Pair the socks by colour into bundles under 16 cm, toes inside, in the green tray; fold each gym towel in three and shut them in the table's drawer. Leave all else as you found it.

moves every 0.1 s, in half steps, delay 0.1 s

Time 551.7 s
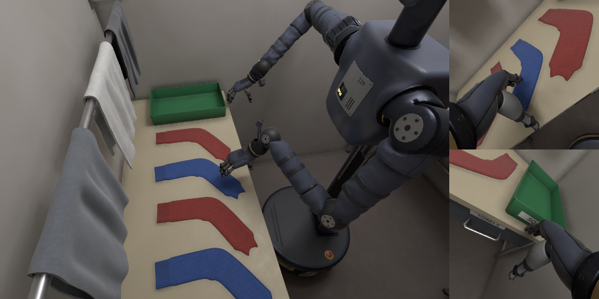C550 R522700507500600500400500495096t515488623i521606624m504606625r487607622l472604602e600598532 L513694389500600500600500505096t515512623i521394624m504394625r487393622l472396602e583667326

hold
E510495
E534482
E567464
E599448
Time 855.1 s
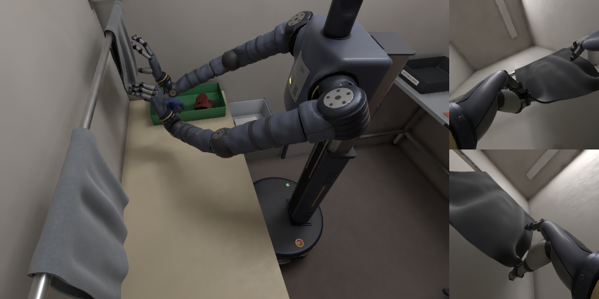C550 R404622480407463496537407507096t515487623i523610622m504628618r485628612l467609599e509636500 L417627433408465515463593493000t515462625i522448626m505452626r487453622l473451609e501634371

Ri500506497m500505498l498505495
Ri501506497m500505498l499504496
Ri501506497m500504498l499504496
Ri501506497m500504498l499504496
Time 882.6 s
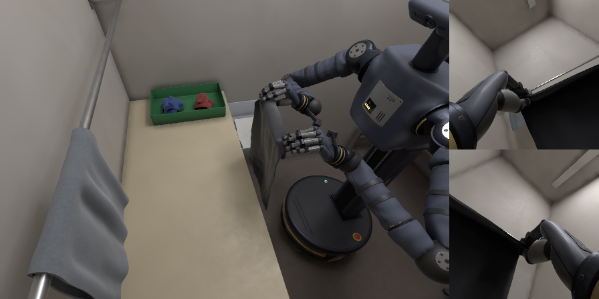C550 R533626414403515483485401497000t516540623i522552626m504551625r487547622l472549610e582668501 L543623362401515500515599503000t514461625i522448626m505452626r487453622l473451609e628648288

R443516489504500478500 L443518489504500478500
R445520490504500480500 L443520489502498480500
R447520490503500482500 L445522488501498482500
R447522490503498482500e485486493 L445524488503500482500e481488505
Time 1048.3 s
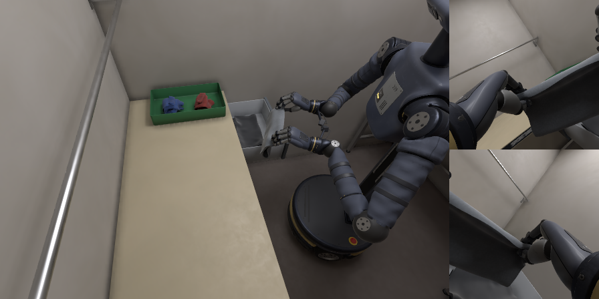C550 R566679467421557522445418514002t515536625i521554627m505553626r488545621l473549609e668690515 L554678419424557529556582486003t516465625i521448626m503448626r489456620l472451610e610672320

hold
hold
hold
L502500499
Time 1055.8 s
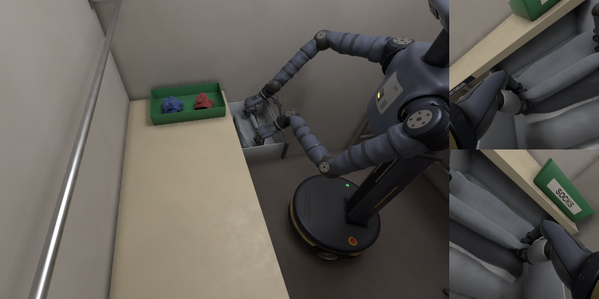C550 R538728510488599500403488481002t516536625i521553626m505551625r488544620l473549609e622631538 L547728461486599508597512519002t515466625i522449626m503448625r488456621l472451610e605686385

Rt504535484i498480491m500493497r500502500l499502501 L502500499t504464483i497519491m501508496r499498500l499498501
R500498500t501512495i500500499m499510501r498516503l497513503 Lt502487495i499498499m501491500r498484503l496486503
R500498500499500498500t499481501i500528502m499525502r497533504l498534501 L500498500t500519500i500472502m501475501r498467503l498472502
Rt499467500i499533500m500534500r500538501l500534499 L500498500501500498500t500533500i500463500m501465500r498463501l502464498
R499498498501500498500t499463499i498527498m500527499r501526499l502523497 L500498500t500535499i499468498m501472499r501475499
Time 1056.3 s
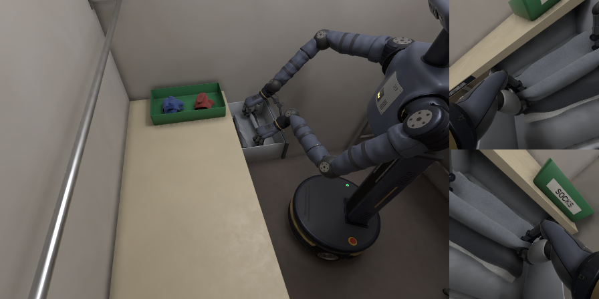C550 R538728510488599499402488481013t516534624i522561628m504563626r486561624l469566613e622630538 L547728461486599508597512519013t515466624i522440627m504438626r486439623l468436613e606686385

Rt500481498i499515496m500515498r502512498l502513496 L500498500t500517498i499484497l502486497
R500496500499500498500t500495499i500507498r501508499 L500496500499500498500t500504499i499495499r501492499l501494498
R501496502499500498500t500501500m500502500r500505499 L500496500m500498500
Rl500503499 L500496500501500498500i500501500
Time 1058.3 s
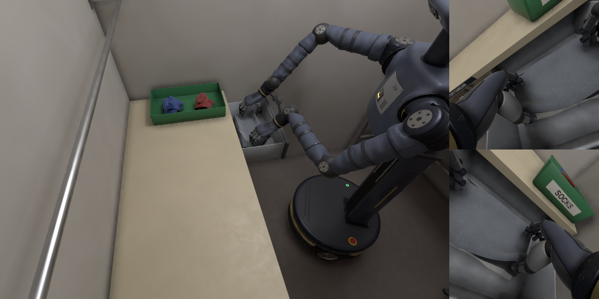C550 R538725510494600501402494481074t515503624i521591625m504591625r487591622l472593608e617622535 L548725461492599509598506519073t515498624i521409625m505409625r487409622l472408608e605685385

R502462501499500504500 L502462499
R502458499500500506500 L502460501499500504500
R499458498498500509500 L502460499498500509500
R499460498498500509500 L501460498497500511500
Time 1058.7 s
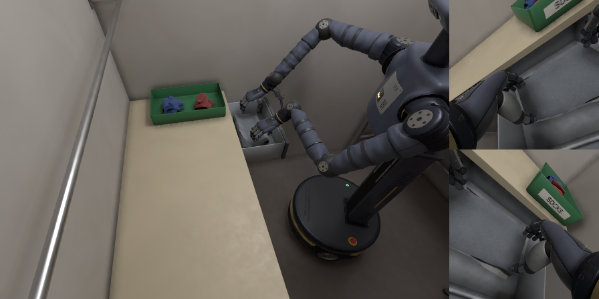C550 R539717510490600500402491481074t515503624i521591625m504591625r487591622l472593608e621618539 L548717461489599509598509519073t515498624i521409625m505409625r487409622l472408608e604685385

R499460498498500509500 L497460497497500511500e487492497
R497462497498500509500 L497462497498500509500e484492496
R497466495498500509500 L497466495498500509500
R497472495498500507500 L497474497500500506500
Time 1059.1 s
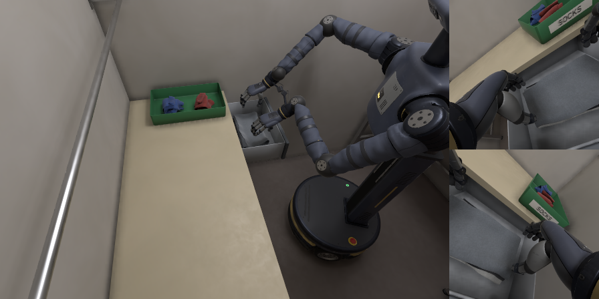C550 R538708510483599499403483481074t515503624i521591625m504591625r487591622l472593608e626616543 L547708460481598507597517519073t515498624i521409625m505409625r487409622l472408608e601683385

R498482499499500504500 L498482499499500504500
R498490499 L498490499
hold
hold
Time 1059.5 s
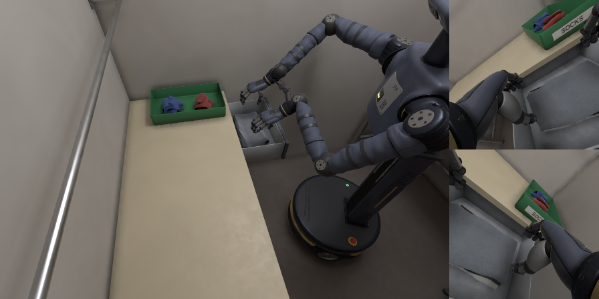C550 R537703509480598498404480482074t515503624i521591625m504591625r487591622l472593608e629616545 L547703460478597506596521519073t515498624i521409625m505409625r487409622l472408608e600683385

hold
hold
E488499
E465497
E435494
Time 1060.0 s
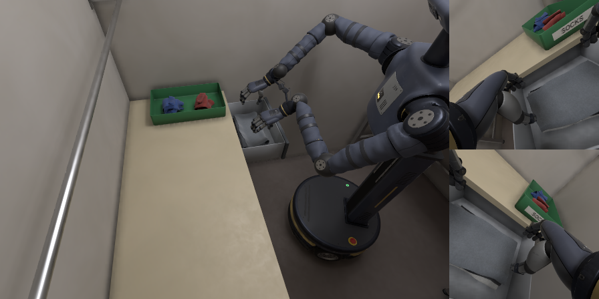C550 R537703509480598498404480482074t515503624i521591625m504591625r487591622l472593608e629616545 L547703460478597506596521519073t515498624i521409625m505409625r487409622l472408608e600683385

E405491
E378488
E358486
E347484
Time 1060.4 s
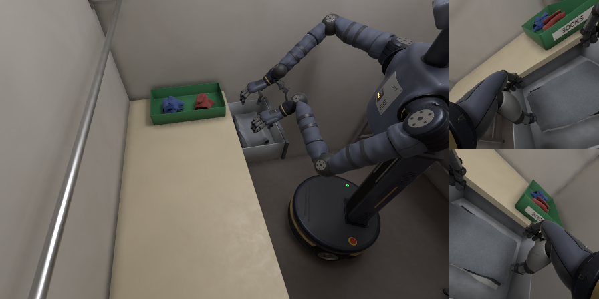C550 R537703509480598498404480482074t515503624i521591625m504591625r487591622l472593608e629616545 L547703460478597506596521519073t515498624i521409625m505409625r487409622l472408608e600683385

E344484
R500500500499500502500 E351485
E365487
E388489
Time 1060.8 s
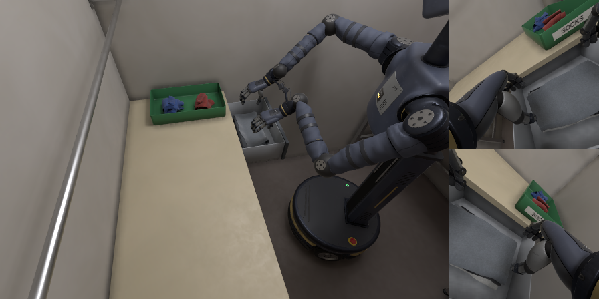C550 R537703509479598498404479482074t515503624i521591625m504591625r487591622l472593608e629616545 L547703460478597506596521519073t515498624i521409625m505409625r487409622l472408608e600683385

E417492
E451495
hold
hold
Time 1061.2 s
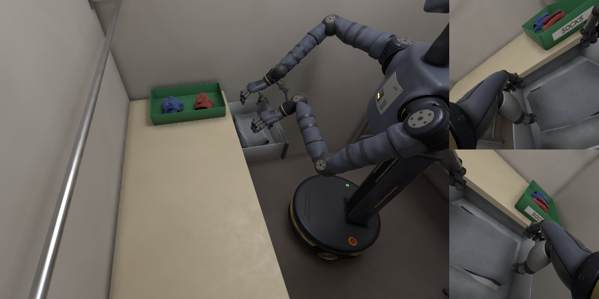C550 R537703509479598498404479482074t515503624i521591625m504591625r487591622l472593608e629617545 L547703460478597506596521519073t515498624i521409625m505409625r487409622l472408608e600683385

hold
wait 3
E501500
E513502
E536505
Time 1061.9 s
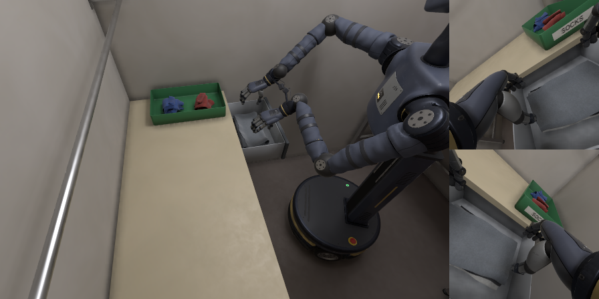C550 R537703509479598498404479482074t515503624i521591625m504591625r487591622l472593608e629617545 L547703460478597506596521519073t515498624i521409625m505409625r487409622l472408608e600683385

E567510
E598514
E624518
E643520
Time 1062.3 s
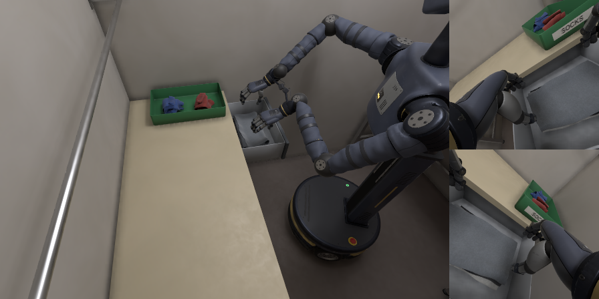C550 R537703509479598498404479482074t515503624i521591625m504591625r487591622l472593608e629617545 L547703460478597506596521519073t515498624i521409625m505409625r487409622l472408608e600683385

E652522
E652522
E642520
E622517
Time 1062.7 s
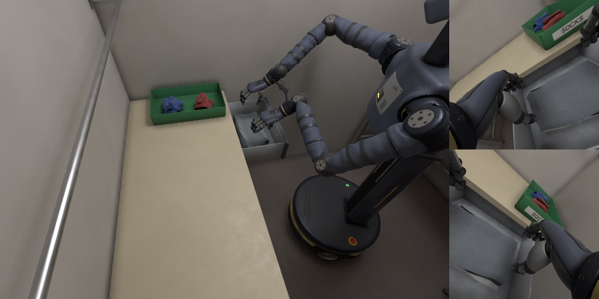C550 R537703509479598498404479482074t515503624i521591625m504591625r487591622l472593608e629617545 L547703460478597506596521519073t515498624i521409625m505409625r487409622l472408608e600683385

E595513
E561509
hold
hold
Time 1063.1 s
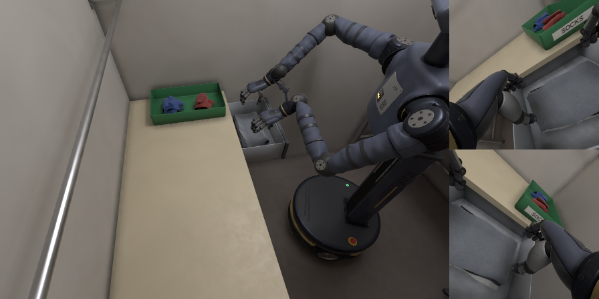C550 R537703509479598498404479482074t515503624i521591625m504591625r487591622l472593608e629617545 L547703460478597506596521519073t515498624i521409625m505409625r487409622l472408608e600683385

hold
hold
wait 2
Rt500502500i500498500m500499500r500499500l500499500
R504498494501500502500t500510500i500489500m500491500r500491500l500491501 L501496497
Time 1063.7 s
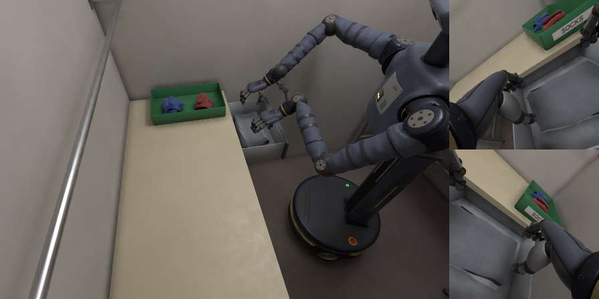C550 R537703509479598498404479482074t515503624i521591625m504591625r487591622l472593608e629617545 L547703460478597506596521519073t515498624i521409625m505409625r487409622l472408608e600683385

R508496486500502504500t500513500i500487500m500488500r500488500l500487501 L503492492499502503500
R516496475498506507500t500512500i500487500m500488500r500488500l500487500 L507486485498504505500
R523494464500508511500t500510500i500495500m500489500r500490500l500495500 L509482479496504506500
R530490455499510513500t500502500i500495500m500495500r500495500l500496500e526542512 L509478473494504507500
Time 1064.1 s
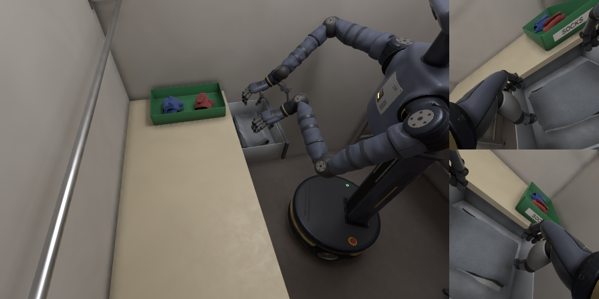C550 R539703506476597498404476484049t515515624i521578625m504579625r487579622l472579609e632620547 L547702458476597506596523517073t515498624i521409625m505409625r487409622l472408608e600683383

R535490451497512516500t500502500i500496500m500496500r500496500e522542507 L512476470492506507500
R539492451498514518500t500499500i500499500m500499500 L513476465493506509500
R544494451497514520500t500509499i500497500m500497499 L513474465493506509500
R547498459497516520500t500503500i500499500m500499500 L512474463493506509500
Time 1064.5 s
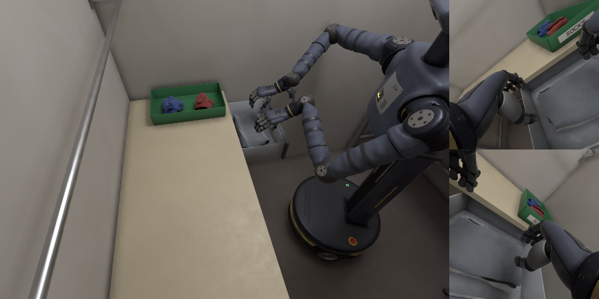C550 R546701495465594500407465493040t515518624i521573625m504573625r487573622l472575609e637630549 L550696451470595502595529512073t515498624i521409625m505409625r487409622l472408608e599683377

R552500468498516522500t500508499i500496500m500497500 L512474459492508512500
R557502481498508522500t500498500i500500501m500501500e532534505 L512478457494508513500
R561504492497500520500i500501500m500501500 L510480458496508512500
R564508499498496518500 L509484462497508510500e494492449
